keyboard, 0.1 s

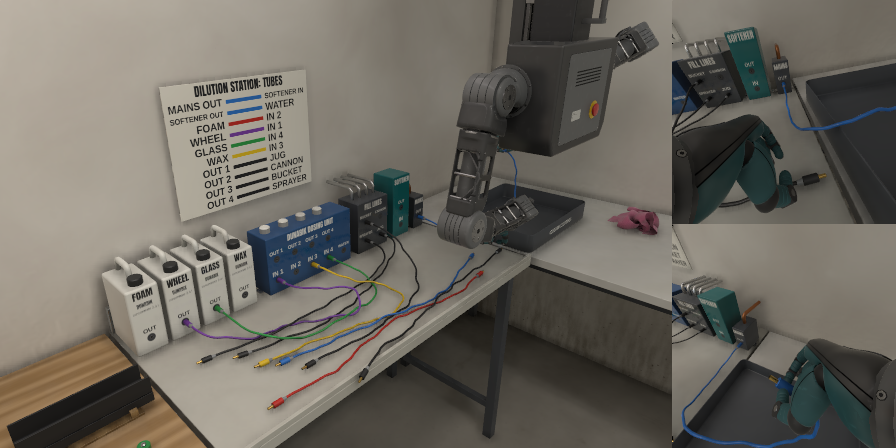R 639 514 1856, -15 89 -44, -74 20 64, 1, tips 20 36 106, 18 59 108, 6 46 63, -10 44 56. L 519 742 1535, 23 92 31, 81 -1 -58, 10, tips 17 -29 106, 17 -65 108, 7 -43 74, -10 -40 66. Base. Camera 789, -1 39 92, 100 3 0

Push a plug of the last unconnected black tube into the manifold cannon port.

R> x1 L> d5 f5 e1
